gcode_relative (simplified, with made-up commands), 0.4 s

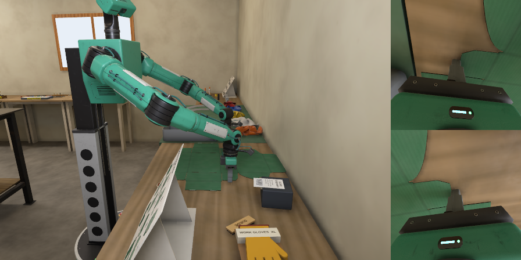R 634 -253 12, 0 -1 -100, 0 -100 1, 0. L 633 199 12, 0 2 -100, 0 -100 -2, 0. Base. Camera 557 -1353 569, -7 96 -28, 100 7 -2

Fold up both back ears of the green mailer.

T1 G91 G1 X-0.2 Y6.2 Z27.4
T2 G91 G1 X0.2 Y-5.9 Z26.7
